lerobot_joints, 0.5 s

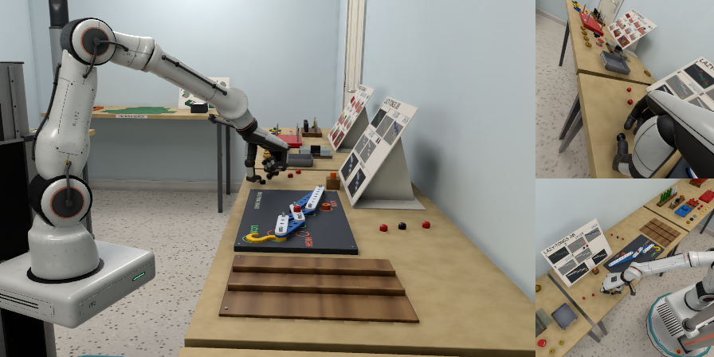R joints -62 8 109 2 26 -19, 323 559 2, 2 5 -100, 39 92 5, 12, tips 24 43 155, 25 91 157, 9 62 105, -14 57 94, -30 56 84. Torso joints 300. Base. Camera 937 -797 372, -40 89 -24, 91 41 1
{"j1.pos": -61.6, "j2.pos": 8.0, "j3.pos": 109.3, "j4.pos": 1.9, "j5.pos": 26.4, "j6.pos": -18.8, "grip.pos": 9, "thumb_x.pos": 24.3, "thumb_y.pos": 42.6, "thumb_z.pos": 154.5, "index_x.pos": 24.7, "index_y.pos": 90.5, "index_z.pos": 156.5, "middle_x.pos": 9.1, "middle_y.pos": 61.9, "middle_z.pos": 104.8, "ring_x.pos": -14.4, "ring_y.pos": 56.9, "ring_z.pos": 93.6, "little_x.pos": -30.4, "little_y.pos": 55.6, "little_z.pos": 84.4, "t1.pos": 300.4, "forward.pos": 0.0, "left.pos": 0.0, "turn_left.pos": 0.0}

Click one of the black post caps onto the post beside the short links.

{"j1.pos": -61.6, "j2.pos": 8.7, "j3.pos": 110.1, "j4.pos": 3.0, "j5.pos": 24.6, "j6.pos": -18.9, "grip.pos": 6, "thumb_x.pos": 24.2, "thumb_y.pos": 47.7, "thumb_z.pos": 154.3, "index_x.pos": 24.7, "index_y.pos": 85.5, "index_z.pos": 156.5, "middle_x.pos": 9.0, "middle_y.pos": 62.2, "middle_z.pos": 104.9, "ring_x.pos": -14.5, "ring_y.pos": 56.8, "ring_z.pos": 93.6, "little_x.pos": -30.7, "little_y.pos": 56.4, "little_z.pos": 84.0, "t1.pos": 300.4, "forward.pos": 0.1, "left.pos": 0.0, "turn_left.pos": 0.0}
